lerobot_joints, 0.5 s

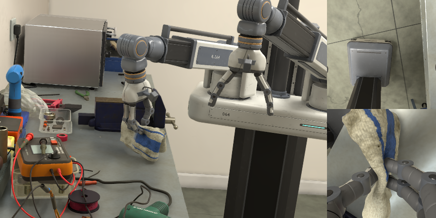R joints 29 98 94 1 -111 5, 448 -388 992, -19 13 -97, 81 -54 -23, 1, tips 0 -10 146, 12 8 147, -12 8 146. L joints -29 110 186 0 -110 119, 549 -108 1123, 0 0 -100, 0 -100 0, 126, tips 0 75 145, 12 -74 147, -12 -74 147. Torso joints 653. Camera 1917 -73 1456, -95 -16 -26, -19 98 9
{"right_j1.pos": 29.2, "right_j2.pos": 97.5, "right_j3.pos": 93.5, "right_j4.pos": 1.0, "right_j5.pos": -110.9, "right_j6.pos": 4.5, "right_grip.pos": 1, "right_thumb_x.pos": 0.0, "right_thumb_y.pos": -10.1, "right_thumb_z.pos": 145.7, "right_index_x.pos": 11.5, "right_index_y.pos": 8.4, "right_index_z.pos": 146.5, "right_middle_x.pos": -11.5, "right_middle_y.pos": 8.0, "right_middle_z.pos": 146.5, "left_j1.pos": -29.2, "left_j2.pos": 109.8, "left_j3.pos": 186.2, "left_j4.pos": -0.1, "left_j5.pos": -109.8, "left_j6.pos": 119.2, "left_grip.pos": 100, "left_thumb_x.pos": 0.0, "left_thumb_y.pos": 75.2, "left_thumb_z.pos": 145.4, "left_index_x.pos": 11.5, "left_index_y.pos": -74.1, "left_index_z.pos": 146.5, "left_middle_x.pos": -11.5, "left_middle_y.pos": -74.1, "left_middle_z.pos": 146.5, "t1.pos": 653.5}

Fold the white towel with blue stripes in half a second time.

{"right_j1.pos": 29.6, "right_j2.pos": 92.6, "right_j3.pos": 136.3, "right_j4.pos": 0.7, "right_j5.pos": -103.5, "right_j6.pos": 4.0, "right_grip.pos": 0, "right_thumb_x.pos": 0.0, "right_thumb_y.pos": -8.6, "right_thumb_z.pos": 144.9, "right_index_x.pos": 11.5, "right_index_y.pos": 6.7, "right_index_z.pos": 145.6, "right_middle_x.pos": -11.5, "right_middle_y.pos": 6.5, "right_middle_z.pos": 145.7, "left_j1.pos": -29.2, "left_j2.pos": 109.8, "left_j3.pos": 186.2, "left_j4.pos": -0.1, "left_j5.pos": -109.8, "left_j6.pos": 119.1, "left_grip.pos": 100, "left_thumb_x.pos": 0.0, "left_thumb_y.pos": 75.2, "left_thumb_z.pos": 145.4, "left_index_x.pos": 11.5, "left_index_y.pos": -74.1, "left_index_z.pos": 146.5, "left_middle_x.pos": -11.5, "left_middle_y.pos": -74.1, "left_middle_z.pos": 146.5, "t1.pos": 653.5}
